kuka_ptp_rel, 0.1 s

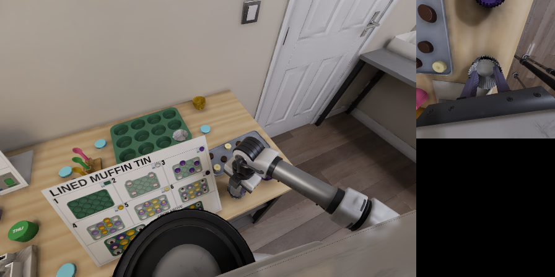R joints 112 89 -106 142 -104 81 -89, 457 -194 61, 0 0 -100, -87 -50 0, 34. Torso joints 685. Base. Head -16 52. Camera 242 -21 669, 59 -17 -79, -28 -96 0

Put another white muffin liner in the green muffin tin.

PTP_REL {A1 -0.64, A2 0.81, A3 2.80, A4 -0.07, A5 2.73, A6 1.05, A7 -0.03}
GRIP(35.4)
